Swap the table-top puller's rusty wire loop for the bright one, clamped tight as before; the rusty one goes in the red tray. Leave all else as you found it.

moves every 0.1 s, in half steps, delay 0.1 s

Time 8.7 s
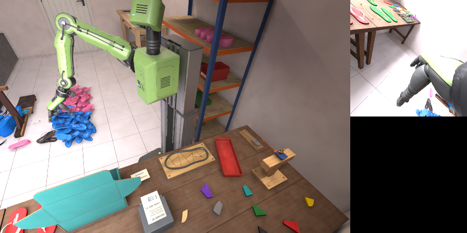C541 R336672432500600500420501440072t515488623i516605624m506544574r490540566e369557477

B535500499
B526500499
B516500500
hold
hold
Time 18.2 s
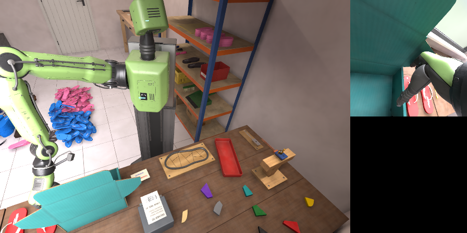C541 R397671317502600502498502400072t515488623i515605624m506544574r490540566e379557370

R528488554512480479500
R535486558512476479500i500499500
R542486555511472478500
R541484552508470479500
R540486550507468481500
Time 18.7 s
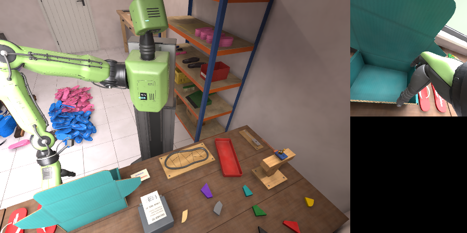C541 R406668331518597514520510403072t515488623i515605624m506544574r490540566e367558383

R537486548504468481500
R536486545503468483500
R533484543500468484500
R533482543499468483500
R531482542498468485500
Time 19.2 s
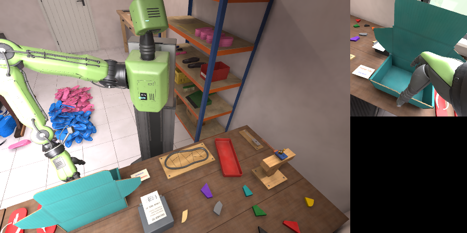C541 R416664344527594522549506413072t515488623i515605624m506544574r490540566e361562390

R529482541497466486500
R527482540495466485500
R525480536492468486500
R524476533490468485500
R523476532488468486500
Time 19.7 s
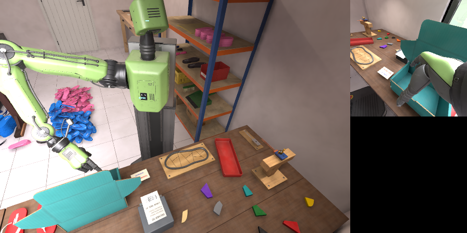C541 R424658354532591526573494432072t515488623i515605624m506544574r490540566e358564395

R522474529485470486500
R522472522482472487500
R520468517478476487500
R518464509476478486500
R515462502472482488500
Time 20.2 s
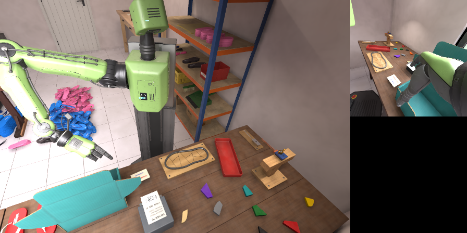C541 R430650360537591519586474456072t515488623i515605624m506544574r490540566e356566400

R516460496469484489500
R515458490468488490500
R512458484466492491500
R510458480465494493500
R509458477465496493500
